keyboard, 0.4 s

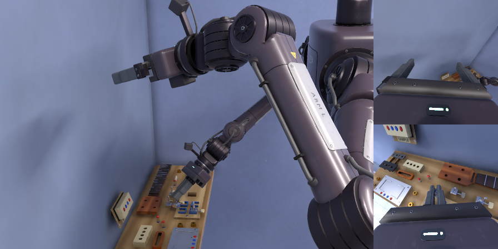R -56 677 1307, -70 63 -34, -36 10 93, 5. L -90 163 832, -71 29 64, 66 -5 75, 110. Base. Camera 1592, -1 31 95, 100 3 0

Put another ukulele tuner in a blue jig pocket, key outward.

R> d33 r4 w20 k4 e28 l3 x4
